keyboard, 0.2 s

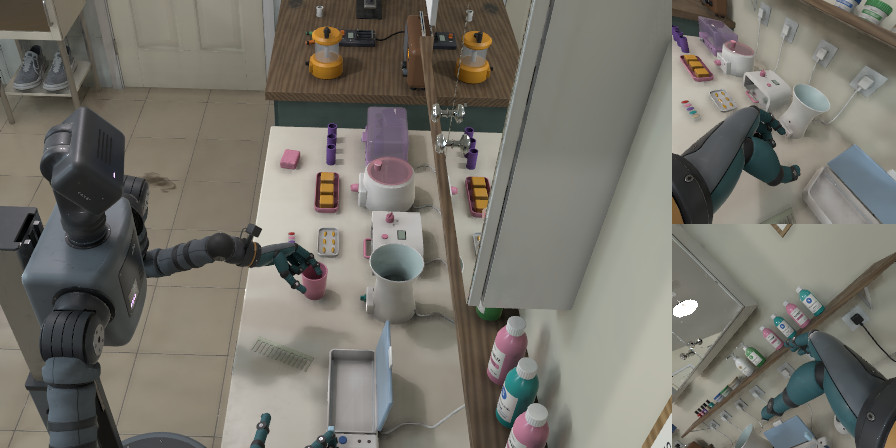R -42 999 611, 44 -2 90, 87 -23 -44, 96, tips 15 -12 123, 21 106 124, 4 106 125, -13 107 122, -28 104 102. L -38 1226 1145, 71 55 -44, -48 -7 -87, 37, tips 15 -11 124, 15 -82 125, 6 -43 74, -10 -41 66, -22 -39 59. Camera 1396, 1 68 74, 100 -2 0

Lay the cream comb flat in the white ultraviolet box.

L> a10 f14 s19 i4 q1 j2
